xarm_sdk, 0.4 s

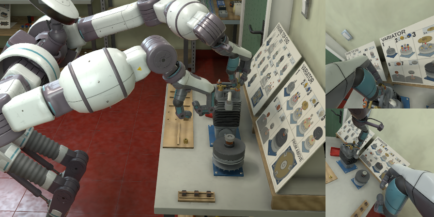R 719 -490 286, 0 0 -100, 94 34 0, 9, tips 24 37 133, 26 79 135, 9 54 93. L 881 -175 254, 5 3 -100, -82 -57 -5, 2, tips 21 -42 153, 25 -72 155, 9 -56 78. Base. Camera 686 -1513 896, -5 87 -49, 100 5 -1
right.set_servo_cartesian([718.6, -489.9, 286.5, -179.9, 0.1, 109.7])
right.set_gripper_position(62)
right.move_thumb(24.0, 37.5, 133.0)
right.move_index(26.2, 78.8, 135.4)
right.move_middle(8.8, 54.1, 92.7)
left.set_servo_cartesian([880.7, -175.1, 254.2, -176.9, -0.2, -54.9])
left.set_gripper_position(11)
left.move_thumb(21.5, -42.1, 152.8)
left.move_index(24.5, -72.0, 155.1)
left.move_middle(8.8, -56.0, 78.3)
base.move(0.0, 0.0, 0.0)

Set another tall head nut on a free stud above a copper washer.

right.set_servo_cartesian([718.4, -489.8, 286.5, -179.9, 0.1, 109.7])
right.set_gripper_position(64)
right.move_thumb(24.2, 37.5, 133.1)
right.move_index(25.8, 78.8, 135.3)
right.move_middle(8.8, 54.2, 92.3)
left.set_servo_cartesian([880.8, -174.3, 246.6, -176.9, -0.2, -54.9])
left.set_gripper_position(0)
left.move_thumb(22.5, -53.1, 149.7)
left.move_index(26.2, -60.9, 151.6)
left.move_middle(8.8, -56.0, 78.2)
